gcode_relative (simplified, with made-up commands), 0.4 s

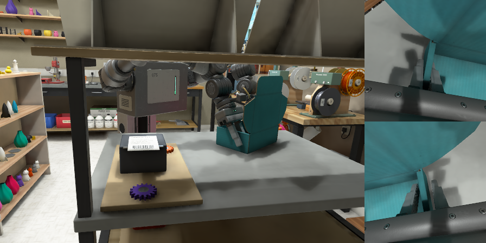R 672 -103 38, 54 0 -84, -1 -100 0, 26. L 667 107 32, 55 -1 -83, -2 -100 -1, 9. Base. Camera 1087 -806 289, -69 69 -23, 70 71 3

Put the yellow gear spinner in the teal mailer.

T1 G91 G1 X-38.3 Y-30.4 Z56.8 A0.0 B2.8 C-1.4 S26.6
T2 G91 G1 X-9.0 Y-1.2 Z43.9 A-0.5 B0.1 C0.5 S26.1
